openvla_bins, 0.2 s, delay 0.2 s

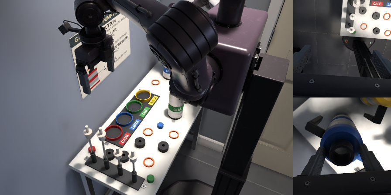R 156 -294 1685, 0 74 67, 55 56 -62, 61. L -139 -57 774, 0 74 67, 47 -59 65, 110. Base. Camera 1111, 0 -74 -67

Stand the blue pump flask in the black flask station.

128 128 128 128 128 128 53 128 128 128 128 128 128 255 128 128 128
